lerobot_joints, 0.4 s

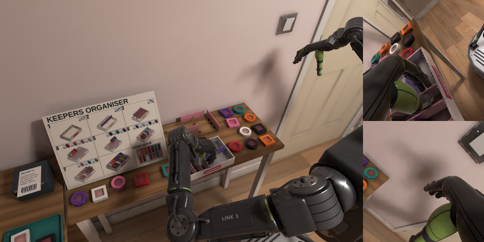R joints 72 65 -33 114 -107 102 -144, 450 -332 1077, 0 0 -100, 100 0 0, 96, tips 15 -12 123, 21 106 124, 4 106 125, -13 107 122, -28 104 102. L joints 44 52 -43 98 100 -82 -66, 424 213 830, 3 -5 -100, 15 99 -4, 9, tips 16 -35 124, 24 -59 125, 7 -59 125, -10 -43 56, -22 -41 51. Torso joints 354. Base. Camera -24 613 1621, 61 -39 -69, -54 -84 -1
{"right_j1.pos": 71.8, "right_j2.pos": 64.6, "right_j3.pos": -32.8, "right_j4.pos": 113.7, "right_j5.pos": -107.3, "right_j6.pos": 102.3, "right_j7.pos": -143.9, "right_grip.pos": 100, "right_thumb_x.pos": 14.9, "right_thumb_y.pos": -11.9, "right_thumb_z.pos": 123.1, "right_index_x.pos": 21.1, "right_index_y.pos": 105.6, "right_index_z.pos": 124.2, "right_middle_x.pos": 3.9, "right_middle_y.pos": 106.2, "right_middle_z.pos": 125.3, "right_ring_x.pos": -12.6, "right_ring_y.pos": 106.7, "right_ring_z.pos": 121.6, "right_little_x.pos": -28.2, "right_little_y.pos": 104.3, "right_little_z.pos": 102.2, "left_j1.pos": 44.1, "left_j2.pos": 52.4, "left_j3.pos": -42.7, "left_j4.pos": 98.3, "left_j5.pos": 100.0, "left_j6.pos": -82.4, "left_j7.pos": -65.9, "left_grip.pos": 10, "left_thumb_x.pos": 15.5, "left_thumb_y.pos": -34.5, "left_thumb_z.pos": 124.4, "left_index_x.pos": 23.9, "left_index_y.pos": -58.8, "left_index_z.pos": 125.1, "left_middle_x.pos": 7.2, "left_middle_y.pos": -58.9, "left_middle_z.pos": 125.1, "left_ring_x.pos": -10.3, "left_ring_y.pos": -42.6, "left_ring_z.pos": 56.2, "left_little_x.pos": -22.1, "left_little_y.pos": -41.2, "left_little_z.pos": 51.1, "t1.pos": 353.7, "forward.pos": 0.0, "left.pos": 0.0, "turn_left.pos": 0.0}

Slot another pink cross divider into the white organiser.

{"right_j1.pos": 71.8, "right_j2.pos": 64.6, "right_j3.pos": -32.8, "right_j4.pos": 113.7, "right_j5.pos": -107.3, "right_j6.pos": 102.3, "right_j7.pos": -143.9, "right_grip.pos": 100, "right_thumb_x.pos": 14.9, "right_thumb_y.pos": -11.9, "right_thumb_z.pos": 123.1, "right_index_x.pos": 21.1, "right_index_y.pos": 105.6, "right_index_z.pos": 124.2, "right_middle_x.pos": 3.9, "right_middle_y.pos": 106.2, "right_middle_z.pos": 125.3, "right_ring_x.pos": -12.6, "right_ring_y.pos": 106.7, "right_ring_z.pos": 121.6, "right_little_x.pos": -28.2, "right_little_y.pos": 104.3, "right_little_z.pos": 102.2, "left_j1.pos": 44.9, "left_j2.pos": 52.4, "left_j3.pos": -42.4, "left_j4.pos": 98.7, "left_j5.pos": 100.4, "left_j6.pos": -83.1, "left_j7.pos": -64.8, "left_grip.pos": 12, "left_thumb_x.pos": 14.6, "left_thumb_y.pos": -33.4, "left_thumb_z.pos": 124.4, "left_index_x.pos": 23.9, "left_index_y.pos": -58.7, "left_index_z.pos": 125.1, "left_middle_x.pos": 6.1, "left_middle_y.pos": -60.2, "left_middle_z.pos": 125.0, "left_ring_x.pos": -10.2, "left_ring_y.pos": -40.5, "left_ring_z.pos": 64.8, "left_little_x.pos": -21.3, "left_little_y.pos": -38.5, "left_little_z.pos": 57.6, "t1.pos": 353.7, "forward.pos": 0.0, "left.pos": -0.1, "turn_left.pos": 0.0}
